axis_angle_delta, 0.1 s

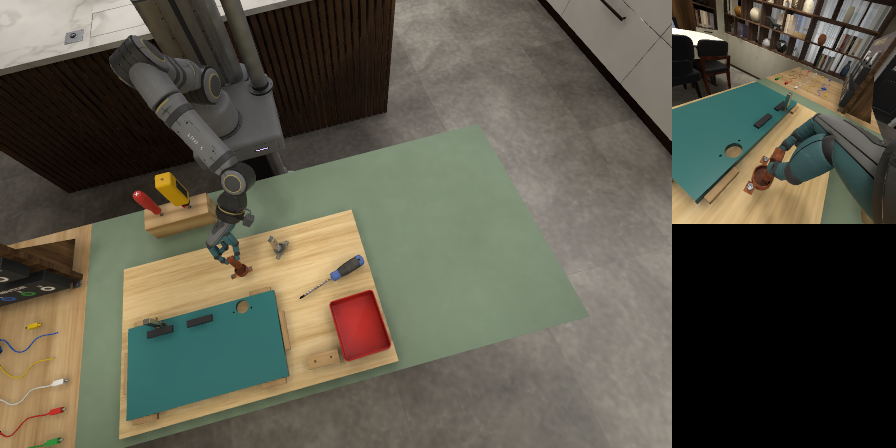R 569 -4 994, 47 7 -88, 13 -99 -1, 6, tips 13 26 104, 13 52 105, 5 38 53. Base. Camera 920 246 1774, -43 4 -90, 25 96 -8

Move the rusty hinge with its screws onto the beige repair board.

position: -2.1 0.5 -1.8; rotation: 0.12 0.46 0.88 2.3; gripper: 0.0; thumb: 0.1 1.3 -0.4; index: 0.2 -1.2 -0.4; middle: 0.0 0.0 0.1
base: 0.0 0.0 0.0
